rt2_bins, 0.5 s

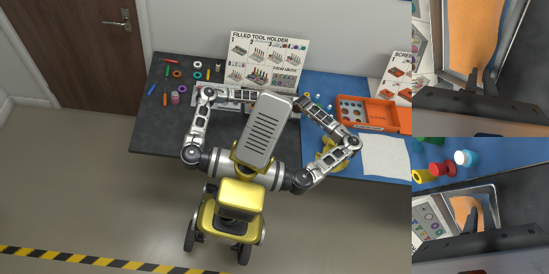R 546 -211 40, 38 3 -93, -92 -10 -38, 13. L 525 -30 41, 37 4 -93, -92 -10 -38, 14. Base. Camera -487 112 1387, 49 6 -87, 22 -97 6

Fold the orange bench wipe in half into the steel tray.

0 123 128 146 128 128 130 224 124 127 146 128 128 128 222 128 128 128
